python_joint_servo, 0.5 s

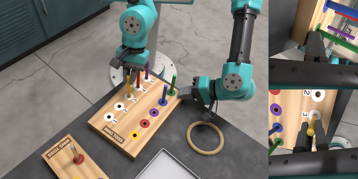R joints -17 57 94 -65 32 -93, 746 -42 117, 34 -9 -94, -27 -96 0, 11. L joints 6 73 50 37 79 -33, 738 146 44, -21 -84 -50, -12 -48 87, 0. Camera 1226 4 691, -60 -4 -80, -7 100 0
right.servo_j([-0.302, 1.002, 1.645, -1.136, 0.566, -1.624])
right.gripper.move(0.011)
left.servo_j([0.111, 1.276, 0.880, 0.648, 1.378, -0.571])
left.gripper.move(0.000)

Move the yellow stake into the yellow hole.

right.servo_j([-0.333, 1.070, 1.345, -0.860, 0.709, -1.935])
right.gripper.move(0.000)
left.servo_j([0.111, 1.283, 0.882, 0.640, 1.363, -0.574])
